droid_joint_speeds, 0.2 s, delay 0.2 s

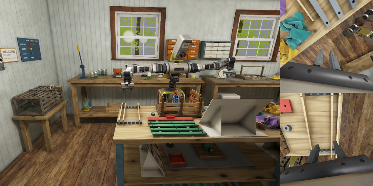R joints 107 87 -107 71 -89 91 -16, 355 -618 990, 0 1 -100, 0 -100 -1, 46. L joints 124 83 -105 105 -82 107 -38, 360 431 1092, 0 0 -100, -87 -50 0, 19. Torso joints 437. Base. Camera 1643 -830 1403, -93 23 -28, 24 97 1

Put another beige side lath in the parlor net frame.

[-0.29, -0.08, -0.14, -0.38, 0.25, -0.35, -0.08, 0.58, 0.00, 0.00, 0.00, 0.00, 0.00, 0.00, 0.00, 0.83, 0.000, 0.000, 0.000, 0.00]
